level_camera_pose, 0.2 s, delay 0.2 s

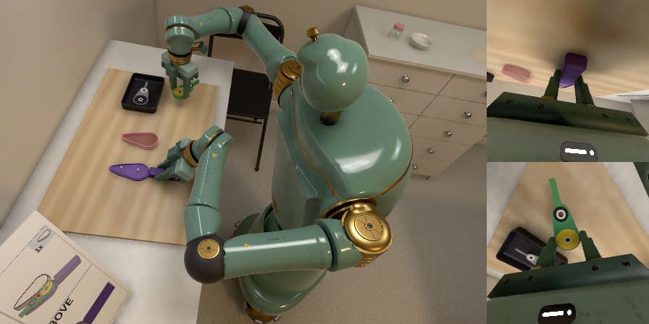R -93 722 807, 0 100 0, 80 -1 -60, 45. L -110 763 509, -67 74 3, -5 0 -100, 27. Base. Camera 791, 13 79 59, 99 -16 0
R477680452500600500580499440045 L472691377433574503495500400027 B500500500

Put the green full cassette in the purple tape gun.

R473679443500600500593500464035 L472691377433574503495499400000
